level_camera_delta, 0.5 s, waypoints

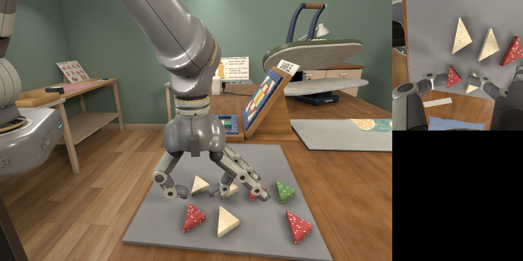R -7 290 386, 2 100 0, 100 -2 3, 37, tips 0 -31 158, 30 125 157, 0 29 160, -30 125 157. Base. Camera 340, -1 36 93, 100 4 0

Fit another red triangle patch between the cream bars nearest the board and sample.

R496511476500512500499t500500500i500500500m500500500r500500500 B500500500
